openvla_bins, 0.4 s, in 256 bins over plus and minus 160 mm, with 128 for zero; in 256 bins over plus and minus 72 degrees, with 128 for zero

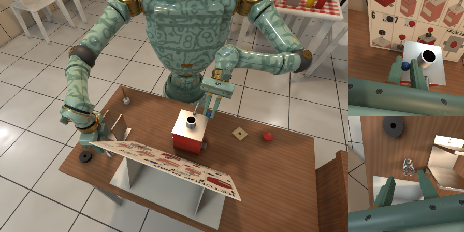R -268 104 707, 3 59 80, -1 -80 59, 46. L 125 -8 679, -30 95 10, -92 -31 25, 17. Camera 732, -2 -58 -81

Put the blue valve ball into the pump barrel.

128 128 128 128 128 128 107 86 119 109 128 131 133 0
